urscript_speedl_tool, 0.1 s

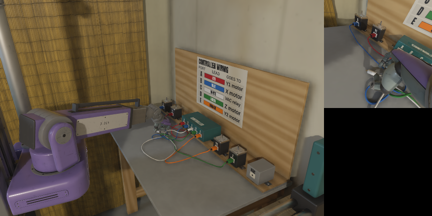R -40 688 1284, -23 94 25, 74 0 68, 9, tips 17 28 104, 18 67 105, 6 37 87, -8 32 78, -18 32 70. Base. Camera 716, -2 39 92, 100 4 0

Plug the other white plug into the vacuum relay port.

speedl(in_tool([0.001, -0.002, 0.070, 0.01, -1.18, 0.46]), a=5)
rq_move(231)
set_thumb([0.000, 0.000, 0.000])
set_index([0.000, 0.000, 0.000])
set_middle([0.000, 0.000, 0.000])
set_ring([0.000, 0.000, 0.000])
set_little([0.000, 0.000, 0.000])
set_base([0.000, 0.000, 0.00])
